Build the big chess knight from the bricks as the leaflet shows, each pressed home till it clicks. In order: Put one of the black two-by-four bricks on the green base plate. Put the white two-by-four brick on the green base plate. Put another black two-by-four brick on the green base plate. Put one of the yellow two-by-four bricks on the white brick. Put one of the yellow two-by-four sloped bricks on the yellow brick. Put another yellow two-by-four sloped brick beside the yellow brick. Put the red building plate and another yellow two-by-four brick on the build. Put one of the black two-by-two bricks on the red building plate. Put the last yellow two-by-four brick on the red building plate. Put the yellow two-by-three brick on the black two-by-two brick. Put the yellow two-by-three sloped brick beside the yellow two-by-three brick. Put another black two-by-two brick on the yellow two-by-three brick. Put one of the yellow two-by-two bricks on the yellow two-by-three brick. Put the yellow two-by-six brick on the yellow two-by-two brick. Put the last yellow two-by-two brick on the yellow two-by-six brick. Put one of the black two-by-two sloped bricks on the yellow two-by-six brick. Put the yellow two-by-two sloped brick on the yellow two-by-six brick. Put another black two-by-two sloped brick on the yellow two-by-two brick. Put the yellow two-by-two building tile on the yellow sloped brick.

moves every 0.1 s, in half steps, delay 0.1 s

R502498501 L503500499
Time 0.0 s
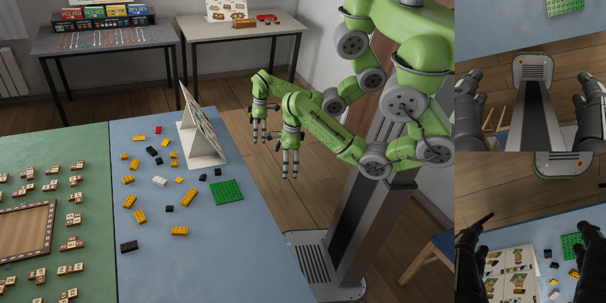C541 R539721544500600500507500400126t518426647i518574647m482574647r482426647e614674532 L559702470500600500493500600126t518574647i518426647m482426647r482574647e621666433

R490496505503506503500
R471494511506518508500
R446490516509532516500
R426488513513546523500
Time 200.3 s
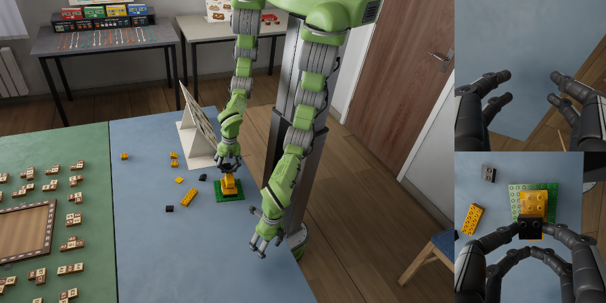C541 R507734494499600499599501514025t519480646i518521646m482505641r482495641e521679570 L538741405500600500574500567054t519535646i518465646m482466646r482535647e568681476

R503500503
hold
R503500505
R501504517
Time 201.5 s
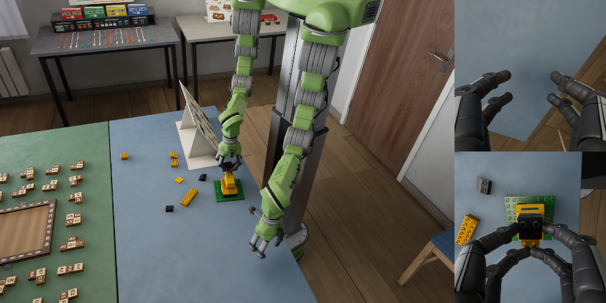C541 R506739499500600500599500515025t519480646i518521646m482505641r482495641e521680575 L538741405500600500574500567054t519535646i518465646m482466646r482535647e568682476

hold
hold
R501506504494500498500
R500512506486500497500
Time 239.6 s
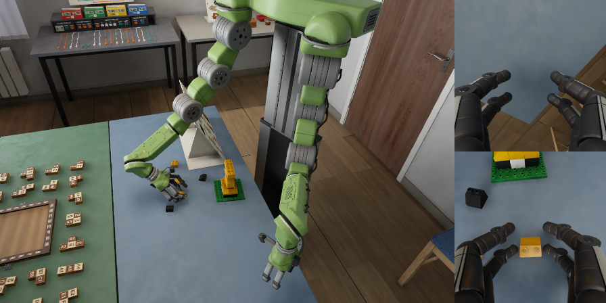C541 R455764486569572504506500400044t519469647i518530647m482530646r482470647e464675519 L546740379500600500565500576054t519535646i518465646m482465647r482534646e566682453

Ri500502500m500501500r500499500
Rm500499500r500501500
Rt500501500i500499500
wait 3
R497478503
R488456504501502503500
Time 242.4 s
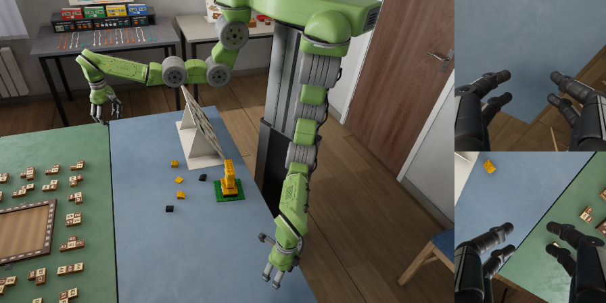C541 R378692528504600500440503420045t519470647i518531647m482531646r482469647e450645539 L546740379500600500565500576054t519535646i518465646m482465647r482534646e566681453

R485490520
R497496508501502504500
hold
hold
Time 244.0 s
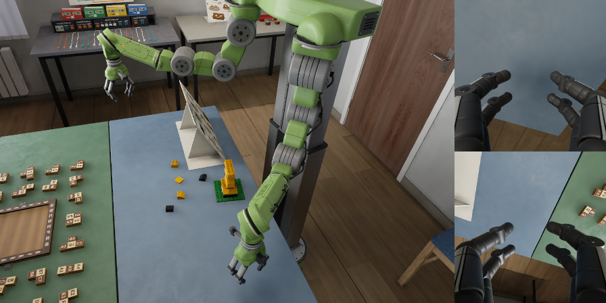C541 R387690574500600500419500441045t519470647i518531647m482531646r482469647e464645566 L514740384500600500582500557054t519535646i518465646m482465647r482534646e551681450

B495511418
B495511417
B495511419
B495511421
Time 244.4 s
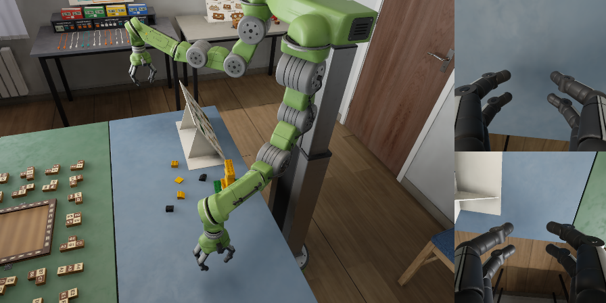C541 R409690610500600500408500462045t519470647i518531647m482531646r482469647e481645584 L487740395500600500593500536054t519535646i518465646m482465647r482534646e539681450

B495510425
B496509432
B496508440
B497507448
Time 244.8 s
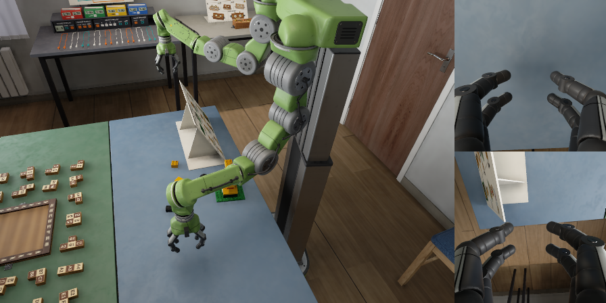C541 R434690636500600500402500482045t519470647i518531647m482531646r482469647e498645596 L466740409500600500599500516054t519535646i518465646m482465647r482534646e528681453

B497506458
B498504469
B499502481
hold
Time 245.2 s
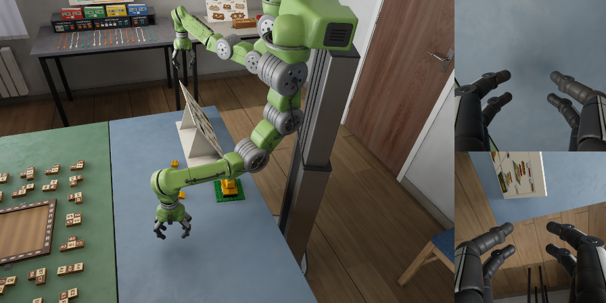C541 R449690648500600500400500493045t519470647i518531647m482531646r482469647e508645600 L456740419500600500600500505054t519535646i518465646m482465647r482534646e523681455

hold
hold
hold
hold
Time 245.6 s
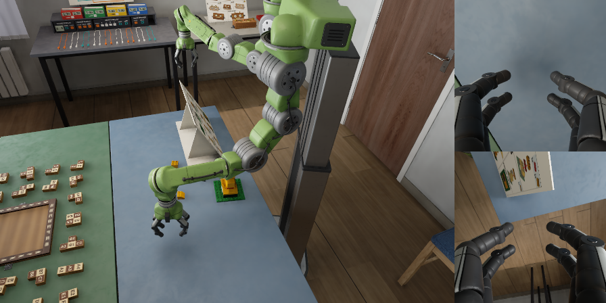C541 R450690649500600500400500493045t519470647i518531647m482531646r482469647e508645600 L455740420500600500600500504054t519535646i518465646m482465647r482534646e523681455

L503498503500502500500t500501500r500501500
L499498523500518500500t500503500i500497500m500497500r500504500
L494500549500538500500
L492508582500564500500
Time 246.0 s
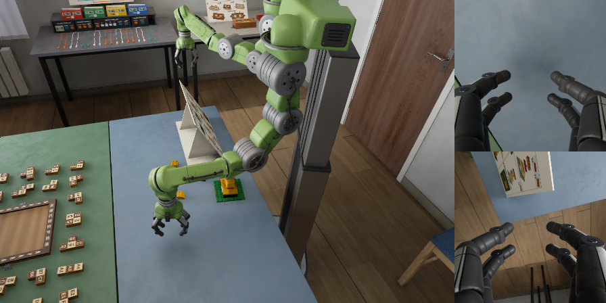C541 R450690648500600500400500493045t519470647i518531647m482531646r482469647e508645600 L454740423500600500600500496057t519537646i518464646m482464647r482536646e524681457

L490514606500580500500
L488514618502588501500
L487512620502590501500
L488514618502592501500
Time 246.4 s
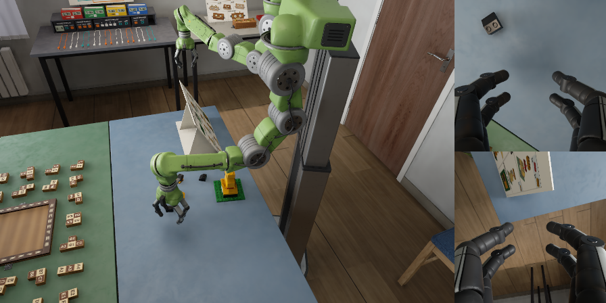C541 R450690649500600500400500493045t519470647i518531647m482531646r482469647e508645600 L452743445500600499582499443060t519538646i518462646m482462647r482538646e528682462

L488516618502592501500
L488516618502592501500
L486514618502592501500
L486514618502590501500
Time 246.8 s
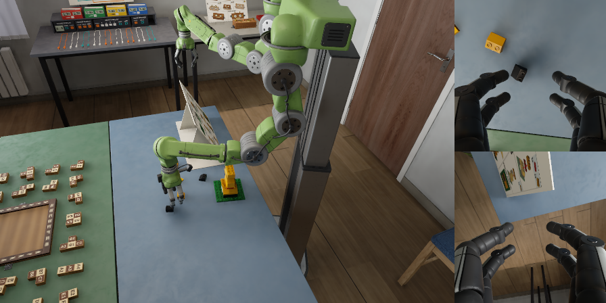C541 R450690649500600500400500493045t519470647i518531647m482531646r482469647e508645600 L449746470500600499529499404060t519538646i518462646m482462647r482538646e526682466

L488514618503590499500
L488516618503590499500
L486516618504590501500
L486516618504590501500
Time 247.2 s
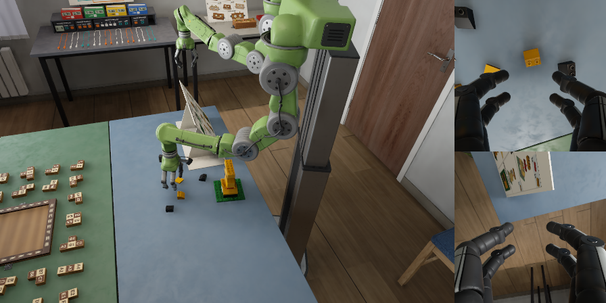C541 R450690649500600500400500493045t519470647i518531647m482531646r482469647e508645600 L446749495501600499465499406060t519538646i518462646m482462647r482538646e519681473

L488516618502592501500
L486516618502592501500
L487516616502590501500
L486516611502584501500
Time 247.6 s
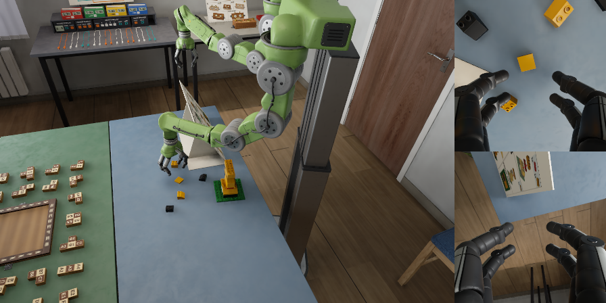C541 R450690649500600500400500493045t519470647i518531647m482531646r482469647e508645600 L444753519500600499415500447060t519538646i518462646m482462647r482538646e509677484

L490516600504576501500
L491514577504560501500
L495512553502542501500
L497506527502522501500
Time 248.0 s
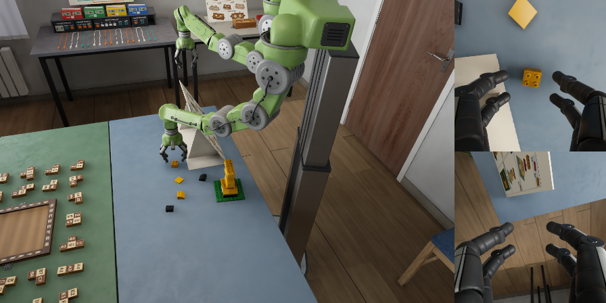C541 R450690649500600500400500493045t519470647i518531647m482531646r482469647e508645600 L441757538500600499400500494060t519538646i518462646m482462647r482538646e500671495

hold
hold
hold
L501520496t500497500i500503500m500503500r500497500
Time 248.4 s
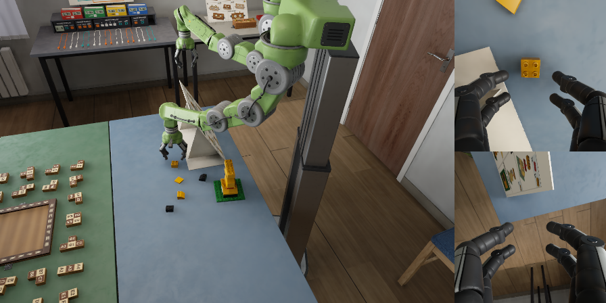C541 R450690649500600500400500493045t519470647i518531647m482531646r482469647e508645600 L441758541500600500400500500060t519538646i518462646m482462647r482538646e500670496

L501540498502498501500t500492500i500508500m500508500r500492500
L501542498t500488500i500512500m500512500r500488500
L501530498t500488500i500512500m500512500r500488500
L503516499t500490500i500511500m500511500r500489500
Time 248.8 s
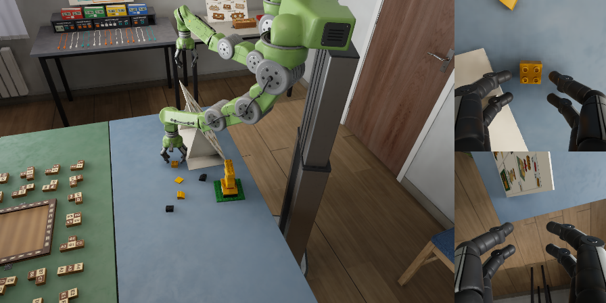C541 R450690649500600500400500493045t519470647i518531647m482531646r482469647e508645600 L441765541500600500400500499043t519529647i518470646m482470647r482530646e497669498

L503502497t500494499i500508499m500509498r500492499
Lt500499500i500501500m500502500r500499500
Lt500499500i500501500m500501500r500500501
Lt500491497i500513496m500511497r500489497
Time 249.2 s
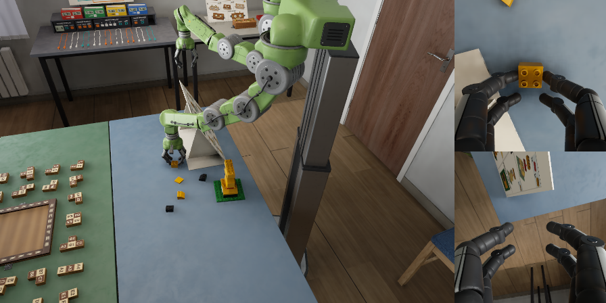C541 R450690649500600500400500493045t519470647i518531647m482531646r482469647e508645600 L441766541500600500400500499030t519523646i518477646m482479646r482522646e497670498

Lt500482494i500525491m500524491r500476491
L501496498t500476490i500533485m500531485r500468485
L501488498t500476490i500533484
L503472499t500474489i500536483m500518491r500482491
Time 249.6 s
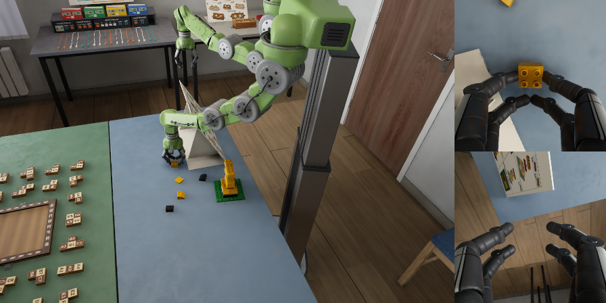C541 R450690649500600500400500493045t519470647i518531647m482531646r482469647e508645600 L441766541500600500400500499026t519520646i518479646m482495640r482506640e497670498

L503446497m500518491
L506430496
L503448497i500537482m500518490r500482490
hold
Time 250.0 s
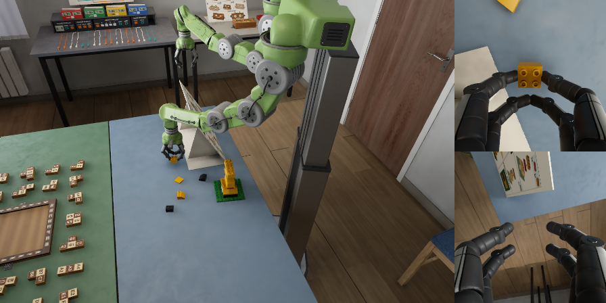C541 R450690649500600500400500493045t519470647i518531647m482531646r482469647e508645600 L441755541499600501400499499025t519519646i518478646m482495641r482506641e501671495

L501496498
hold
L501498498 B500501500
B496508505
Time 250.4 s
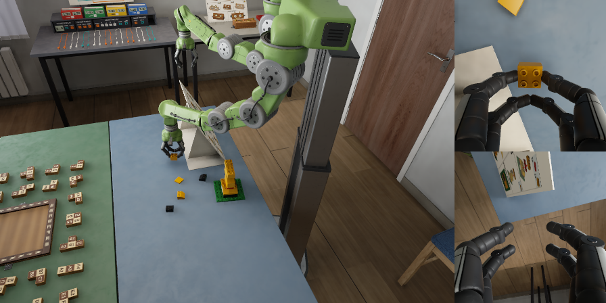C541 R450690649500600500400500493045t519470647i518531647m482531646r482469647e508645600 L441754541500600501400500499025t519519646i518478646m482495641r482506641e501671495

B488521514
B480535524
B474544530
B473547532
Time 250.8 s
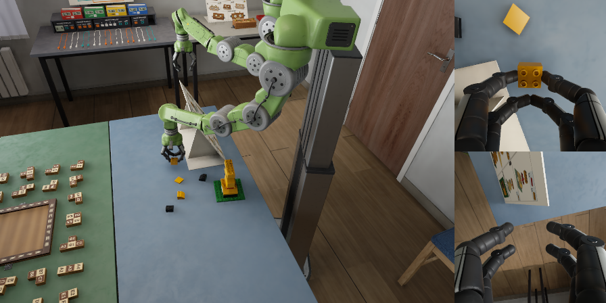C541 R448691635500600499401500489045t519470647i518531647m482531646r482469647e509645583 L444755526500600500400500494025t519519646i518478646m482495641r482506641e509671478

B475543529
B481534523
B490519513
hold
